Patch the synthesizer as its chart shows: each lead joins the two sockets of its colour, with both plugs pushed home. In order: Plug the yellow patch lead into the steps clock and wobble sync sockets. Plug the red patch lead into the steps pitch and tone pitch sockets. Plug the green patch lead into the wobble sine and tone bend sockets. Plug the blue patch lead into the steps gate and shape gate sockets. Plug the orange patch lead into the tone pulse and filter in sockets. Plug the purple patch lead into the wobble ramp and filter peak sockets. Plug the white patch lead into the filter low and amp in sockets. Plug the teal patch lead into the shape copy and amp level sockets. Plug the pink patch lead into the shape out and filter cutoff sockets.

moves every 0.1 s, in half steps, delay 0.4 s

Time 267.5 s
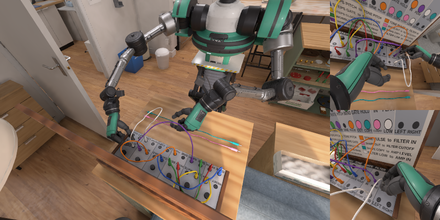C546 R451633332560576473461498408006t513532624i515561626m507545564r490543557l478541552e455583446 L499619344428557540524467591007t515469624i515438625m507456575r490460566l479461559e613616378

R501498498501500498500i501494500
Rt501505500i501493500l500500501
Rt500504500i500494500
R499502502t500501499
R499504502t500505498i501494497m500500499r500500499l500500499
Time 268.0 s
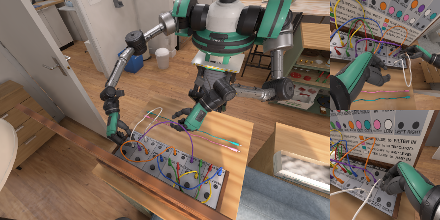C546 R451633332560576473461499408001t515535624i516558626m506543573r490540566l479539559e455582446 L499619344428557540524467591007t515469624i515438625m507456575r490460566l479461559e613616378

R500510500t501513496i502487495m501500497r500500497l500500497
R500516500t501516496i502486495l501500497
R501520503m500500497r500500497
R501526503t501519495i502487495m500500497r500500497l501501498
R500530500m500500497l501501498
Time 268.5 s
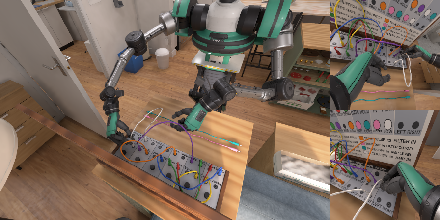C546 R451633331560575473461499408000t515536625i516553626m506543573r490540565l479539559e455582446 L499619344428557540524467591007t515469624i515438625m507456575r490460566l479461559e613616378

R501532498
R500532500t499521494i502487495m500500497r500500497l500500498
R498532504
hold
R502530505t498522493m500500497r500501498l500501498
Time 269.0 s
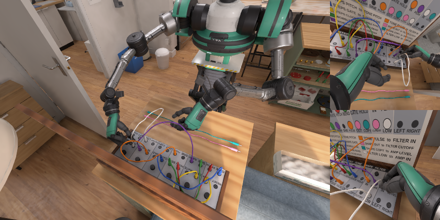C546 R451634331561575472460498408000t518534626i517549625m506543568r490540561l479540555e456584444 L500618344428557540524467591007t515469624i515438625m507456575r490460566l479461559e613616378

R504530506
R505528504
R505522504m500501499r500501499l500501499
R503514503
hold
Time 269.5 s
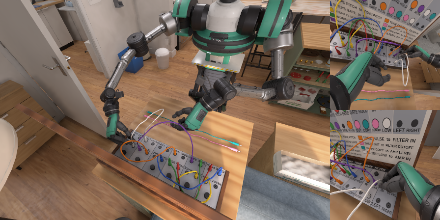C546 R451634331561574472460498408000t519534627i517550625m506544565r490540558l479541552e456584445 L500619344428557540524467591007t515469624i515438625m507456575r490460566l479461559e613616378

Rm500501499r499501499
hold
hold
R501520503
R499524502
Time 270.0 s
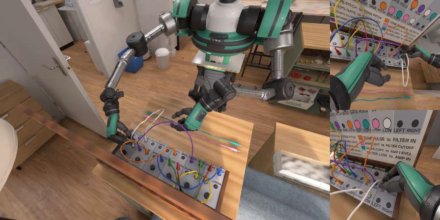C546 R451634331560575472460498408000t518534626i517550625m506545562r490542556l478542551e456584445 L500619344428557540524467591007t515469624i515438625m507456575r490460566l479461559e613616378

R500528500
R501530498
R500530500
R498528504
hold
R501522507
R504522506
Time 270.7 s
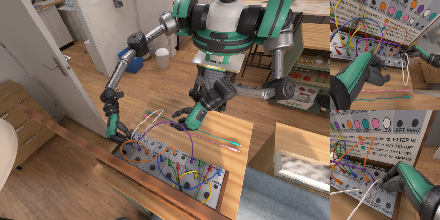C546 R451635331560575472460498408000t519534626i517550625m506545562r490542556l478542551e457585444 L500618344428557540524467591007t515469624i515438625m507456575r490460566l479461559e613616378

R506520502
R506514502
R506506502
hold
hold
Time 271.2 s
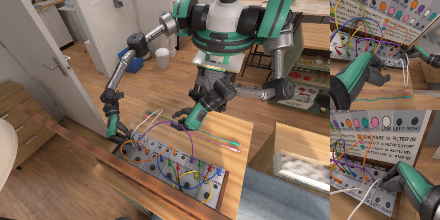C546 R450635331561575472460498408000t519535626i517551625m506545562r490542556l478542551e456584445 L500619344428557540524467591007t515469624i515438625m507456575r490460566l479461559e613616378

R503508503
hold
R501506503t499520494r500501500
R493500506t499514496i502491497m500499503r500500501l500499501 L507502499497502497500
R484492513t498504498i499506501m500498507r500499506l501499502 L516504498495504491500
R481476525501500503500t498496498i499510500m500500508l501498507 L524506499493504486500
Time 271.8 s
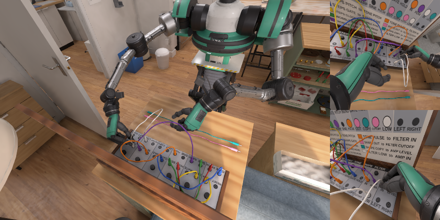C546 R451635331560575473460499408000t517535626i517551625m506545562r490542556l478542551e456584445 L499619344428557540524467591007t515469624i515438625m507456575r490460566l479461559e613616378

R488460538t498494498i498511499m500500509r500498508 L532510500488506482500
R512458561502500505500m500500506r500499505l500499505e457458573 L541512500484508476500
R531464582503500508500t499496500i499505499l500499502e455448594 L551516497482510471500
R541474595506500511500t500499500i500501500l500500501 L555518497482512471500
R540482597509500515500r500500501 L554516494482512471500
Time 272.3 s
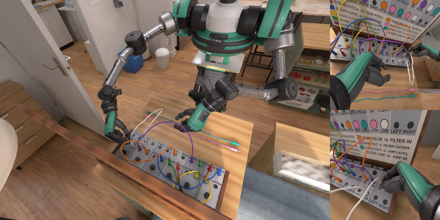C546 R448632335559576474460499408000t516536624i516556626m506544570r490541561l479540555e454583448 L504620343434564539524469592007t515469624i515438625m507456575r490460566l479461559e615615377

R533488587511500520500 L554518496480510470500
R526492573515500528500 L553518498480510470500
R518496557517500533500 L554520496481512468500
R509496541517502533500 L552520495483512469500
R509498532519502534500 L552520495482510471500
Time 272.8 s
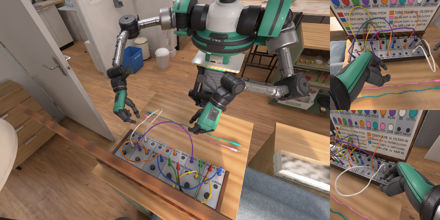C546 R457624360548585478459499409008t515531624i516563625m506544574r490540566l478539559e444568476 L520626342459586530526480594007t515469624i515438625m507456575r490460566l479461559e624609373

R509500530518502535500 L554520496482510471500
R512506529516502535500e502486486 L553520498480510470500
R513514527516502535500e501486481 L552520500480510470500
R513520525518502535500 L553520498483512469500
R515526526519502534500 L553522498483512469500
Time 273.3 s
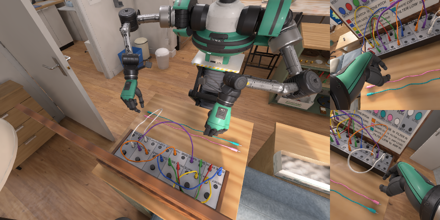C546 R459624371523597490458500409007t515531624i516563625m506544574r490540566l478539559e443565481 L534631340485597517531488594007t515469624i515438625m507456575r490460566l479461559e629606372

R517532527517502533500 L553522498480510470500
R516536528516502535500 L553522498480510470500
R517544533516502535500 L555522499482510471500
R517548533517502533500 L553522498482510471500e523486501
R513542525513500527500e512506451 L542520498487508475500
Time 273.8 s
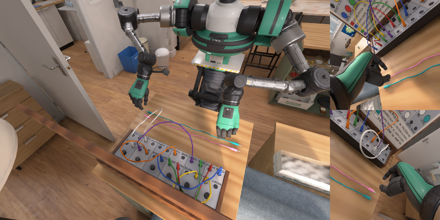C546 R462630379491599505455501411007t515531624i516563625m506544574r490540566l478539559e444562476 L550637339514599499538495592007t515469624i515438625m507456575r490460566l479461559e636603372

R510532517509500519500 L529514499490506483500
R504518510504500510500 L515506500495504491500
hold
hold
hold
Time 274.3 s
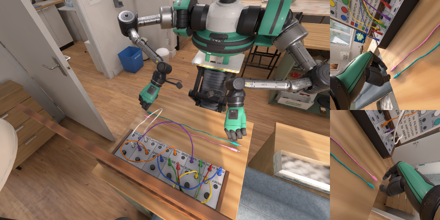C546 R465641387464591518454500411007t515531624i516563625m506544574r490540566l478539559e445564465 L564642337537591482545499589007t515469624i515438625m507456575r490460566l479461559e642600373

hold
R503500499e500524506
Re498548516
R499500502e498556521
R499500502e500556522
Re502554520
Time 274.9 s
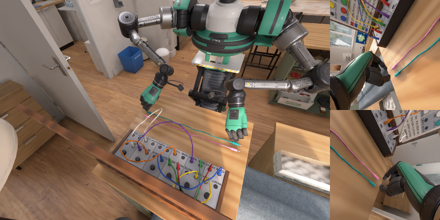C546 R465643388461590520454499411007t515531624i516563625m506544574r490540566l478539559e446567463 L565643337539590480546500589007t515469624i515438625m507456575r490460566l479461559e643599373

R501498498e506552518
Re508552516
Re510550517
Re513552516
Re517554516
